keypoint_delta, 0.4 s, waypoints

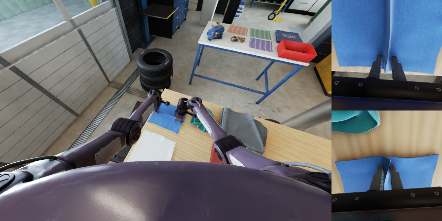R 106 765 388, 0 100 0, -42 0 -91, 14. L -68 764 472, 0 100 1, -42 0 -91, 20. Base. Head 0 58. Camera 1580, 0 85 53, 100 0 0

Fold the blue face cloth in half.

R500504498499500496502500504 L500504499502499504497500493 B500500500
